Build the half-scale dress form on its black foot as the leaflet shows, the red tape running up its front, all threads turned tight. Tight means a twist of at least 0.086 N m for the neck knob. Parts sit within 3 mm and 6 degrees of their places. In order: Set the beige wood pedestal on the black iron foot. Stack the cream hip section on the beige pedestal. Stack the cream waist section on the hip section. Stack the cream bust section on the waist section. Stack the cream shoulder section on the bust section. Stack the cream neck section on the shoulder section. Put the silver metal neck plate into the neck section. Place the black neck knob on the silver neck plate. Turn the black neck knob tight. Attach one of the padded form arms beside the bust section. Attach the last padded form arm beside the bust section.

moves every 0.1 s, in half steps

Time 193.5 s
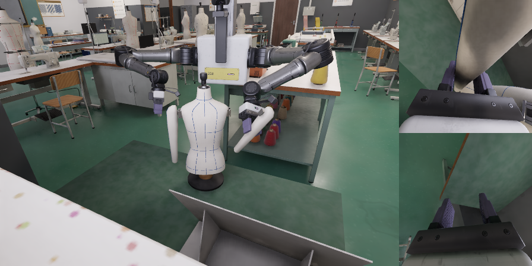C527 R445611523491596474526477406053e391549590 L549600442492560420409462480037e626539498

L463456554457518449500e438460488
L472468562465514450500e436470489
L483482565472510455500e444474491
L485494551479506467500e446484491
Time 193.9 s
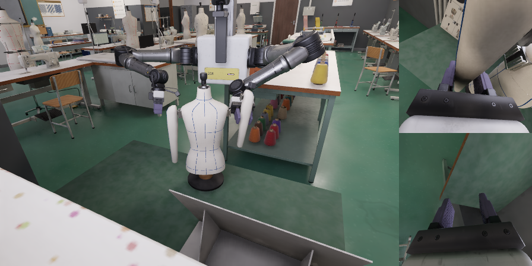C527 R445611523491596474526477406053e391548590 L544594454500540408401491496037e614531496

L484506528487504476500
L477510491492502483500
L472514459494502489500
L475512449
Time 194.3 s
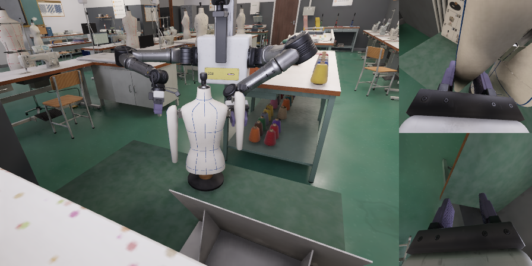C527 R444611523491596474526477406053e391549590 L539596451503534406400502498037e605532494

L482508456e479506497
L490506473
hold
hold
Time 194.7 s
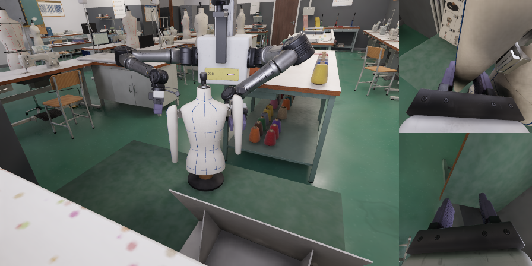C527 R445611523491596474526477406053e391549590 L537597447502535406400501498037e602533493

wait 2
L498500500
L496502501
L498506500
L500508500
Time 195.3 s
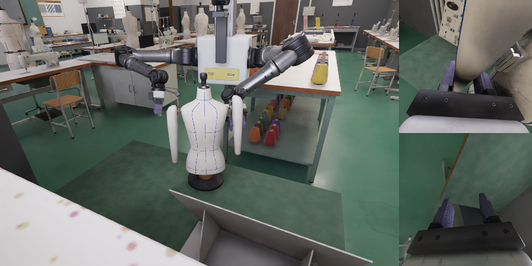C527 R445611523491596474526477406053e391549590 L536598447503535406400501498037e601534493

L500504500498500498500
L500500500
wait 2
L500500500
L500502500
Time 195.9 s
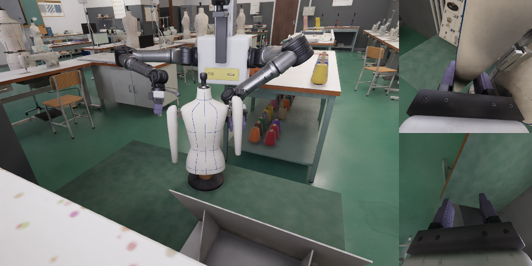C527 R445611523491596474526477406053e391549590 L536598447503534406400502498037e601534493

L500506498
L500508498
L500510500
L500512502
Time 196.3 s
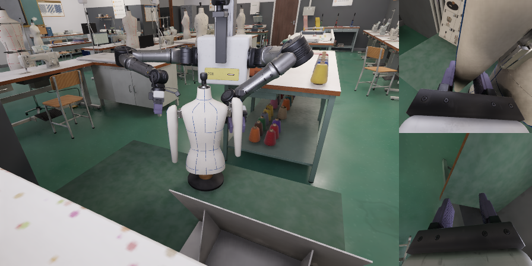C527 R445611523491596474526477406053e391549590 L536600447503533406400502498037e601535493

L500514502
L500514500
L500512500
L500512500
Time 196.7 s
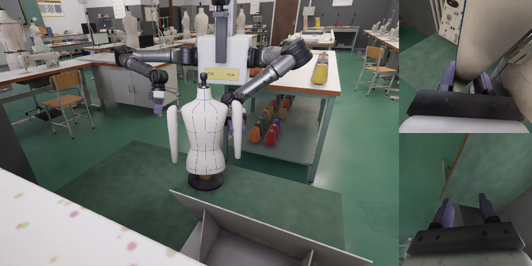C527 R445611523491596474526477406053e391549590 L536603447503534406400502498037e600537492

L500512500
L500512500
hold
hold
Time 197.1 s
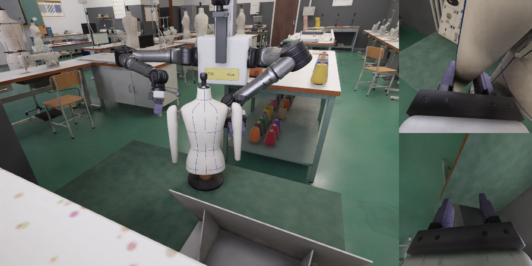C527 R445611523491596474526477406053e391549590 L536604447503534406400502498037e600539492

hold
L500500502500500500516
hold
hold
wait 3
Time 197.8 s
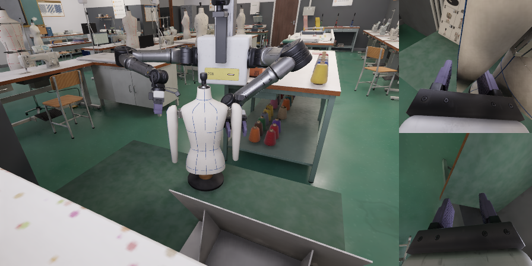C527 R445611523491596474526477406053e391549590 L536604447503534406400502498053e600539492

hold
hold
L500500518e496494501
L499500538e494492501
L498500561e490498499
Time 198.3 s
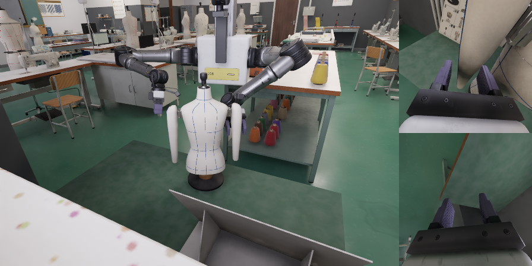C527 R445611523491596474526477406053e391549590 L536604452503534406400502498053e599538492

L498500571e490500499
L497492567e490496499
L498484557e494492501
L497470549e496482503
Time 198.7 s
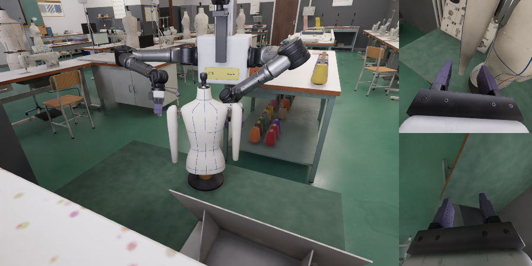C527 R445611523491596474526477406053e391548590 L536602465503534406400502498053e598537492

L498460547e497474506
L499444549e497462510
R500500500 L499438549e501460510
L498446543e503466508
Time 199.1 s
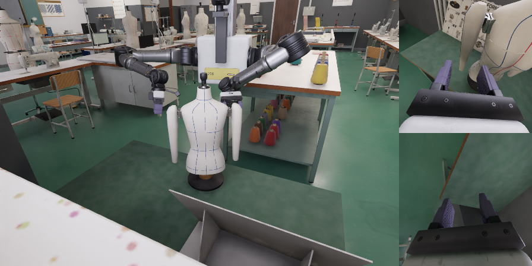C527 R445611523491596474526477406053e391549590 L536591475503534406400502498053e597530494

L498458533e497472508
L498478518e499486504
Le498492502
hold
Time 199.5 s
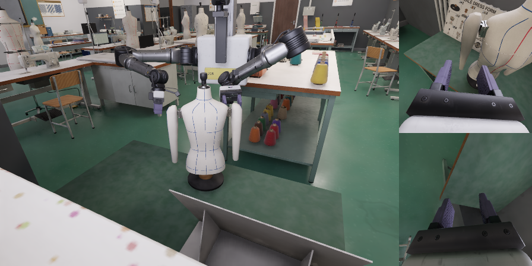C527 R445611523491596474526477406053e391549590 L536587478503534406400502498053e597527495

hold
hold
hold
hold
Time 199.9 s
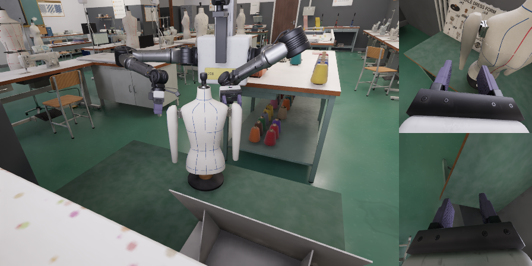C527 R445611523491596474526477406053e391549590 L536587478503534406400502498053e597527495

hold
hold
hold
hold
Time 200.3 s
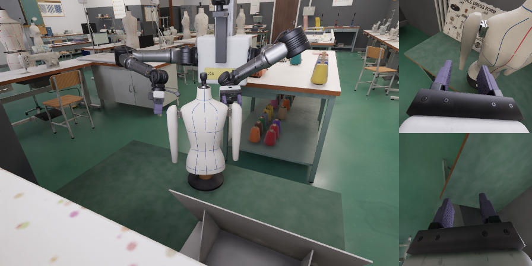C527 R445611523491596474526477406053e391549590 L535587478503534406400502498053e597527495

done
